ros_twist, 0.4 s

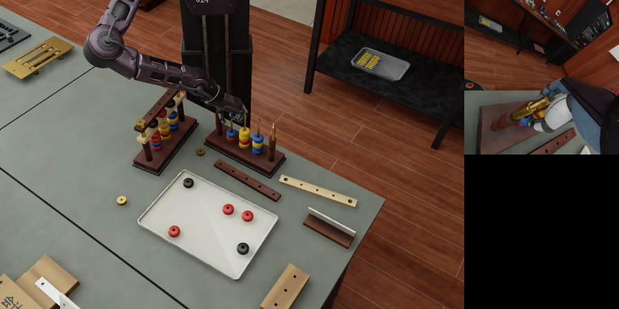R 295 46 118, 0 0 -100, -15 99 0, 36, tips 14 15 105, 19 63 105, 5 64 105, -8 36 48, -18 35 43. Base. Camera 1270 36 1061, -66 1 -75, 2 100 -1

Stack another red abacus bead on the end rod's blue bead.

twist: {linear: {x: 0.001, y: 0.000, z: 0.057}, angular: {x: 0.00, y: 0.00, z: 0.00}}
gripper: {position: 0.038}
thumb: {thumb_x: -0.003, thumb_y: -0.002, thumb_z: 0.000}
index: {index_x: 0.000, index_y: 0.000, index_z: 0.000}
middle: {middle_x: 0.000, middle_y: 0.002, middle_z: 0.000}
ring: {ring_x: 0.000, ring_y: -0.002, ring_z: 0.011}
little: {little_x: 0.000, little_y: -0.002, little_z: 0.007}
cmd_vel: {linear: {x: 0.000, y: 0.000}, angular: {z: 0.000}}
